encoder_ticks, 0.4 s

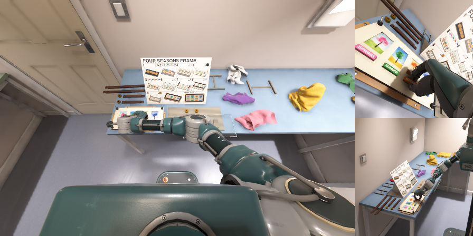R joints 46 -11 -92 70 10 -87 87, 447 223 813, 0 -12 -99, 100 -1 1, 7, tips 16 35 124, 24 57 126, 7 57 125, -10 43 56, -22 41 51. Torso joints 792. Base. Head 0 62. Camera 117 0 1494, 47 0 -88, 0 -100 0
2576,1922,997,2847,2156,1058,3040,7,16,35,124,24,57,126,7,57,125,-10,43,56,-22,41,51,792,0,0,2048,2048,2753

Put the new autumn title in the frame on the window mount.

2576,1922,996,2847,2156,1059,3040,10,16,33,124,24,58,126,7,59,126,-10,44,55,-21,41,52,792,0,0,2048,2048,2753
